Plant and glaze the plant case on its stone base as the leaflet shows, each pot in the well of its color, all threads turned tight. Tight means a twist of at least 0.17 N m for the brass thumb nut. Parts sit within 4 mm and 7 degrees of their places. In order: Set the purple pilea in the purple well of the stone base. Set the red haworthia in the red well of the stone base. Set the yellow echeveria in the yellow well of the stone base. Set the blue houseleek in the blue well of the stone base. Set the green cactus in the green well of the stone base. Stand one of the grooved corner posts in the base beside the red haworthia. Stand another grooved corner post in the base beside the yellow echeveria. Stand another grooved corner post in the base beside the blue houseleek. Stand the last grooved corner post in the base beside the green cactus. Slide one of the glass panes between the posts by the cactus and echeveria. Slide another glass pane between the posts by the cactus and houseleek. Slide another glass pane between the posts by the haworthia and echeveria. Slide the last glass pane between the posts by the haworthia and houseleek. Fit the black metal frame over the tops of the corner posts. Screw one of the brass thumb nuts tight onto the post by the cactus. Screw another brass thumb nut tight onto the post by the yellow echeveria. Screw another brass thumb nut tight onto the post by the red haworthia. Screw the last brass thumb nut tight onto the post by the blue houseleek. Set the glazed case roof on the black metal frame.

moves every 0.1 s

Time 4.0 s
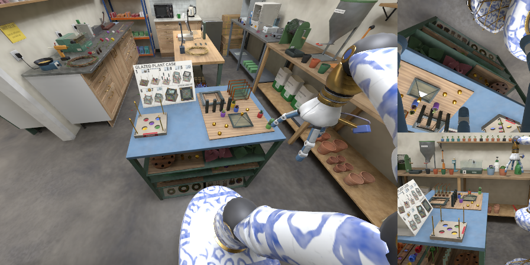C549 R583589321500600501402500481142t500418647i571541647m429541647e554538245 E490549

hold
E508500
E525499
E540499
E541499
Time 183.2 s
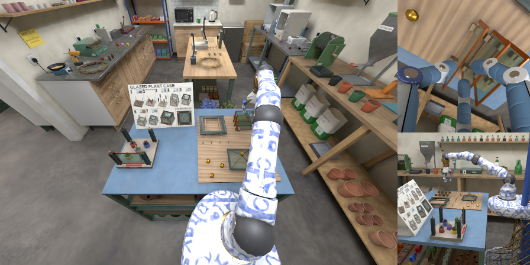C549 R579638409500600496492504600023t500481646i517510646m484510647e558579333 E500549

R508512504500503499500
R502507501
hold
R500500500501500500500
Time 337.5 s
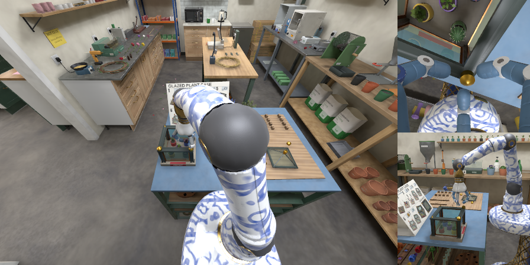C549 R488634351499600500600501497036t500474632i522513632m478513632e514539280 E500549

R552508508500482500500
R552507509500482500500
R552507509500481499500
R552507509500480499500
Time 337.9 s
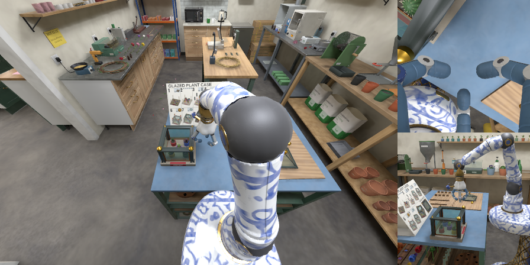C549 R508637354499600500598501521036t500474632i522513632m478513632e521537283 E500549

R552508509500480500500
R552508509500480500500
R552508509500480500500
R552507509500480500500
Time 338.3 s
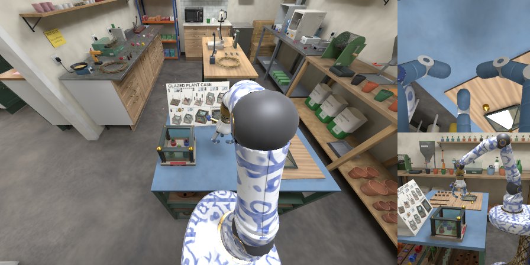C549 R534641359499600500586501552036t500474632i522513632m478513632e526538288 E500549

R552507510501480500500
R552508509501479500500
R553508509501479499500e511509522
R552507509500480499500
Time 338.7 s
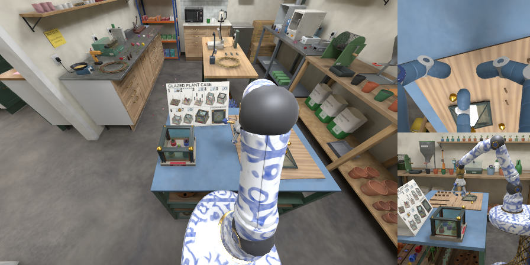C549 R557644363499600500566500575036t500474632i522513632m478513632e531541297 E500549

R552507509500479500500
R552508509501480500500
R552508510501480500500
R551508510501480500500
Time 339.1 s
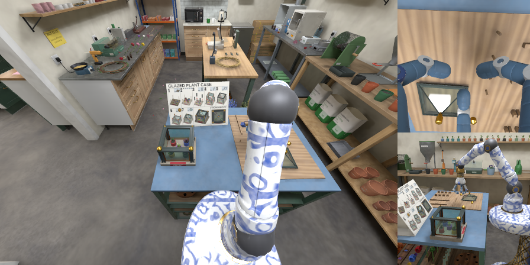C549 R577647367499600500544500590036t500474632i522513632m478513632e540547307 E500549

R552508509501481499500
R553507509501482499500
R552507509501482500500
R553508509501483500500
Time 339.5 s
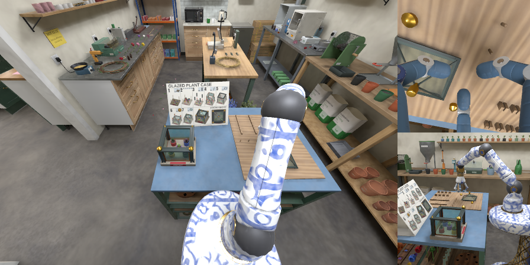C549 R599650371499600500517500599036t500474632i522513632m478513632e554555315 E500549

R553508509501484499500
R553508509501484499500
R553507509501485499500
R552507509501486500500
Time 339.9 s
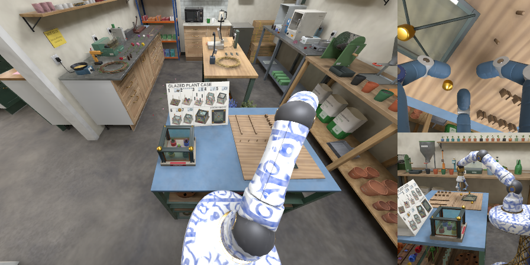C549 R625654376499600500490500599036t500474632i522513632m478513632e570568321 E500549

R551508509501487500500
R544510508501489499500
R535511507501492499500
R520512504501495499500
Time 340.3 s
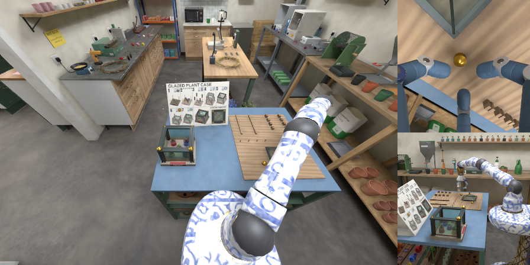C549 R644658379499600500474500596036t500474632i522513632m478513632e586586323 E500549

R508513502
R501507501
R500502501
hold
